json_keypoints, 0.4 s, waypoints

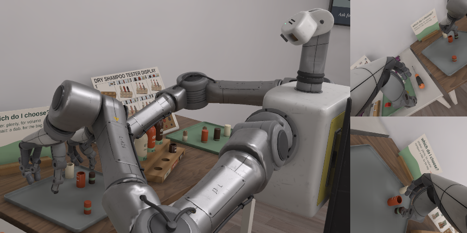R 669 151 924, 8 -36 -93, 100 2 8, 36, tips 14 24 134, 26 77 135, 7 78 135, -11 43 71. L 446 500 1050, 0 0 -100, -100 1 0, 57, tips 13 -14 134, 26 -87 135, 7 -87 135, -11 -43 71. Base. Camera -295 1131 1497, 52 -80 -28, -82 -56 7
{"right": {"points": [659.4, 194.7, 1035.5, 640.5, 150.6, 922.0, 696.8, 151.5, 926.3], "thumb": [14.3, 24.5, 133.5], "index": [25.8, 76.7, 134.9], "middle": [7.2, 77.5, 135.0], "ring": [-10.9, 43.4, 70.9]}, "left": {"points": [445.5, 499.3, 1170.4, 407.4, 499.9, 1050.3, 484.0, 499.2, 1050.5], "thumb": [12.7, -14.3, 133.6], "index": [26.1, -87.3, 135.0], "middle": [7.0, -87.0, 135.3], "ring": [-11.0, -43.3, 71.3]}, "base": [0.0, 0.0, 0.000]}

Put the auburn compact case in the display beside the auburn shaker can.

{"right": {"points": [670.7, 205.7, 1033.9, 650.3, 162.1, 920.5, 706.3, 160.6, 924.9], "index": [25.8, 75.9, 134.9], "ring": [-10.9, 43.4, 71.0]}, "left": {"points": [445.3, 497.9, 1171.1, 407.3, 498.5, 1051.0, 484.0, 497.8, 1051.2], "ring": [-11.0, -43.3, 71.4]}}
